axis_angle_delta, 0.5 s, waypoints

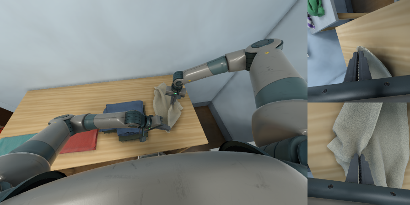R 530 -221 839, 0 0 -100, 31 95 0, 4. L 317 -129 898, -5 -71 -70, 7 70 -71, 3. Base. Head -9 57. Camera 124 -11 1524, 53 -8 -84, -15 -99 0

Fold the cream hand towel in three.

right position: 1.0 -1.9 6.9; rotation: 0.02 0.00 -1.00 10.5; gripper: 0.2
left position: 3.5 1.3 5.0; rotation: 0.61 -0.15 -0.78 16.8; gripper: 0.6
